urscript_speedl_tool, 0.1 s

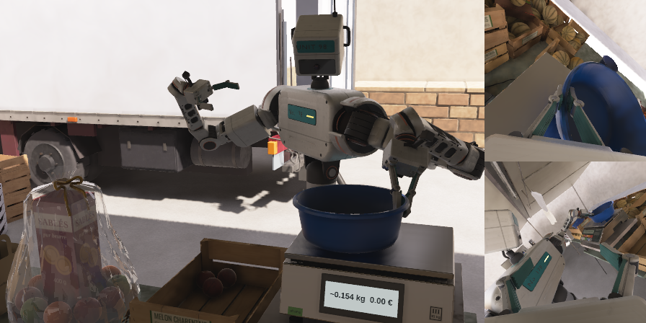R -69 235 2010, 74 7 -67, -63 42 -65, 144. L 364 411 1187, -25 61 -75, -95 -31 6, 10. Camera 657, -1 24 97, 100 3 0

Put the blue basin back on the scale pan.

speedl(in_tool([0.000, 0.000, 0.000, 0.00, 0.00, 0.00]), a=5) # right
rq_move(0) # right
speedl(in_tool([0.000, 0.000, 0.000, 0.00, 0.00, 0.00]), a=5) # left
rq_move(167) # left
